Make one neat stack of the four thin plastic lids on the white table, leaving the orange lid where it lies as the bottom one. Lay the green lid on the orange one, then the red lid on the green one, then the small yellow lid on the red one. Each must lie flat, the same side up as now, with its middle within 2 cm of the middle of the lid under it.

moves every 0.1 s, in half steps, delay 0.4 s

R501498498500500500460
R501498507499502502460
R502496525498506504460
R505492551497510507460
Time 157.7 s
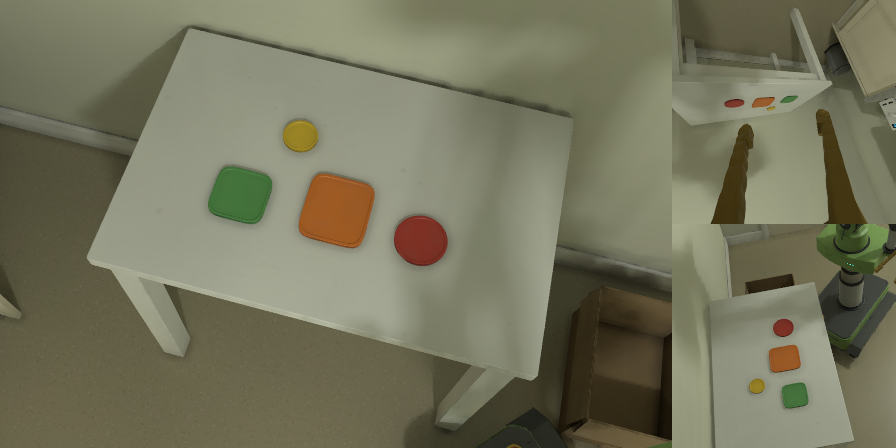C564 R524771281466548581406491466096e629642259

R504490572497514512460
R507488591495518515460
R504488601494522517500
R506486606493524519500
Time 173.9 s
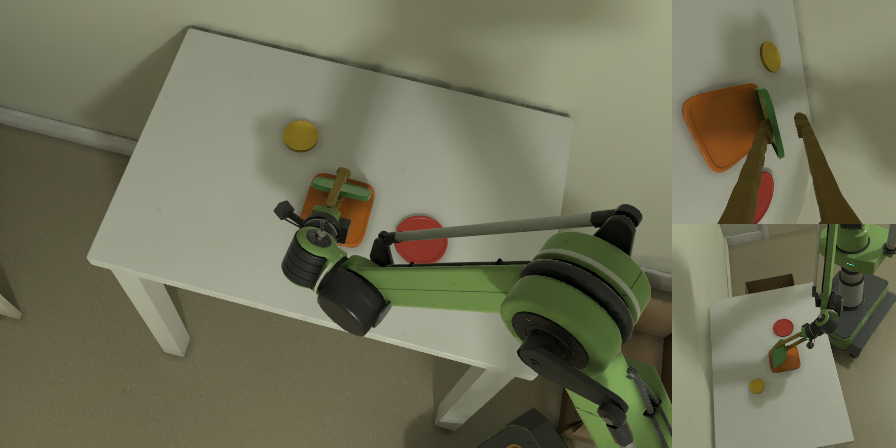C564 R512807422521554582514416552033e569672311

R495534478482500505500
R496532480481500507500
R497530483480500506500
R499526484478500505500
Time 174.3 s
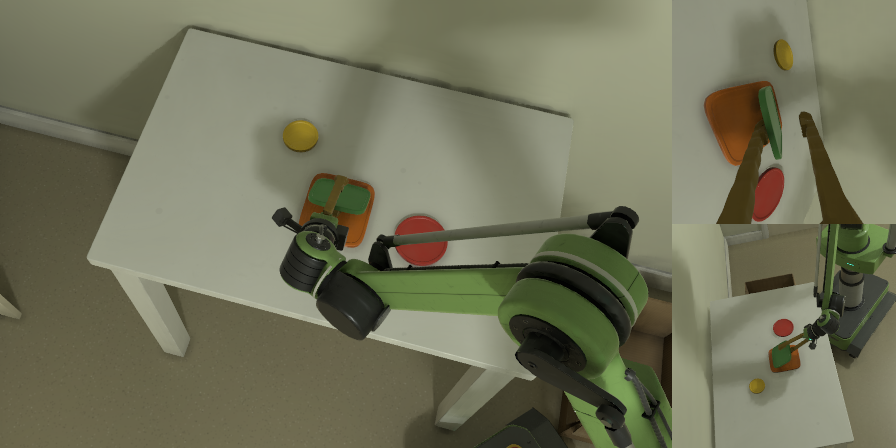C564 R511813418520560577515420558048e569672311

R498522486475500506500
R499516488471500506500
R498512490468500507500
R499510488467500509500
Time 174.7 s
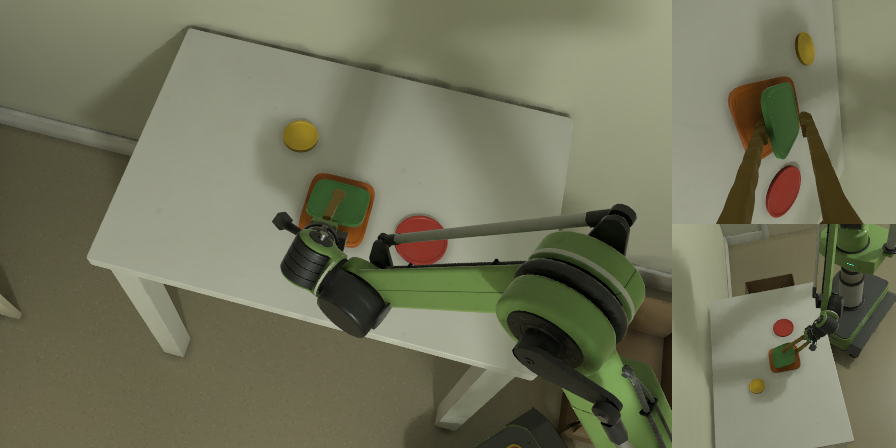C564 R510820414518571568518429568048e569672312

R496506485469500510500
R495500478480498506500
R493492472
R495474472510500498500
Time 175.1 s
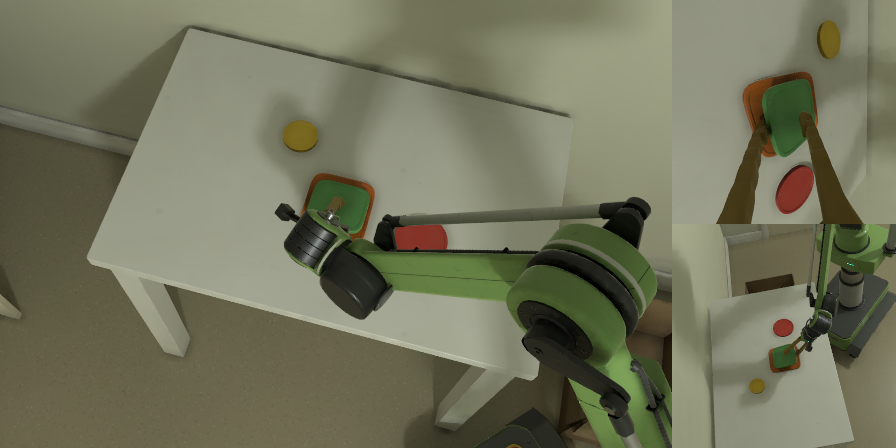C564 R509824412515582555521443579048e572671314

R497458477520500496500
R496466485517500497500
hold
hold
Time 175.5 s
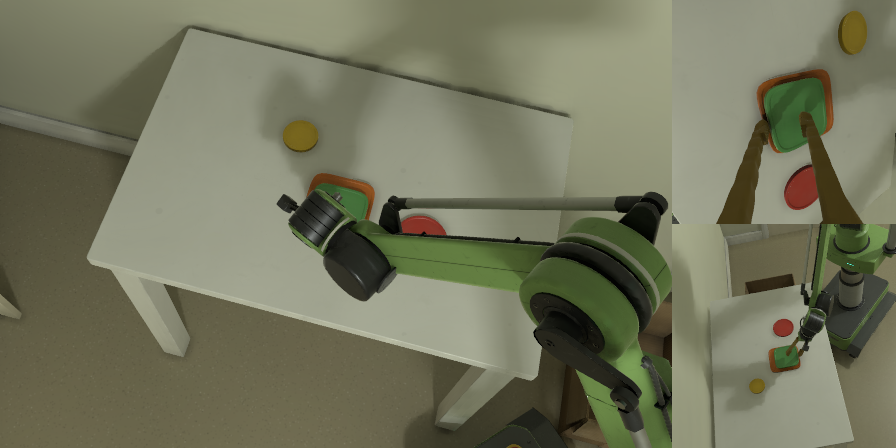C564 R508825408510591540522459588048e575670314

hold
hold
hold
hold
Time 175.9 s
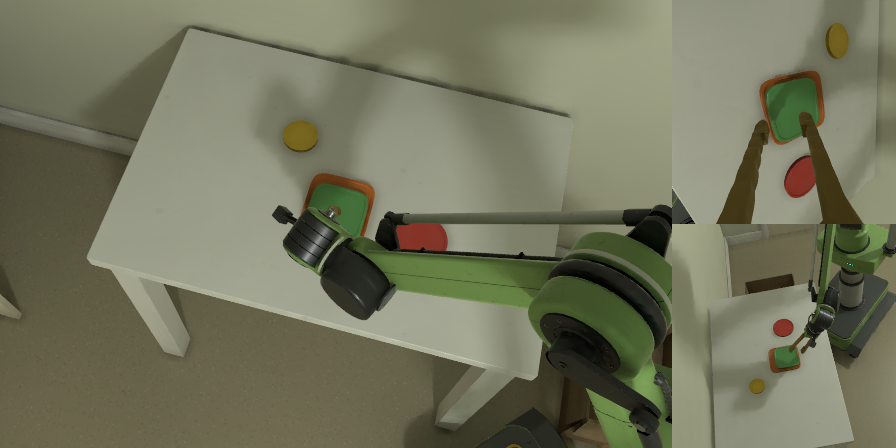C564 R507819405512587549522450584048e575667309

R501500498
hold
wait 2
R515492500500502500489
R535488501
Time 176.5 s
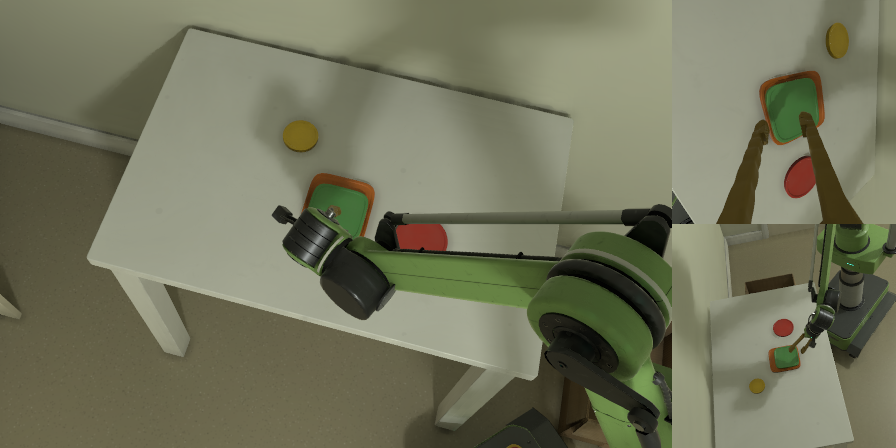C564 R507820405512587549522450584048e575667309

R561484502500504500500
R578482503503504499500
R595482504503506499500
R604486504503508499500
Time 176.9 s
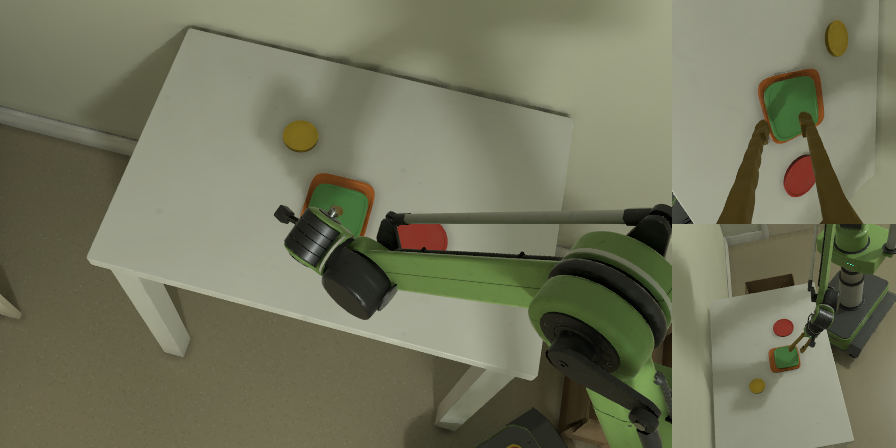C564 R509819405513587548522450584044e576667309

R608494505503508497500
R607502503503508497500
R596512502503508497500
R584518503503508497500
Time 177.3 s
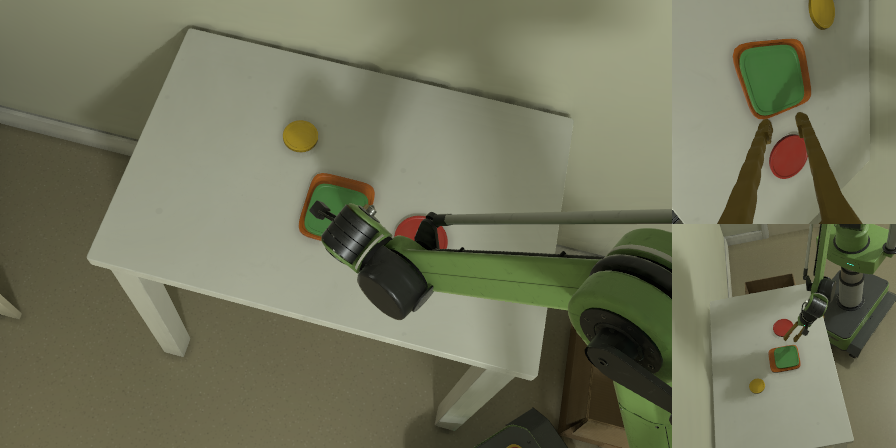C564 R527816406514586549525449582037e584662308

R561518502503506499500
R539514500503506499500
R520506500
hold
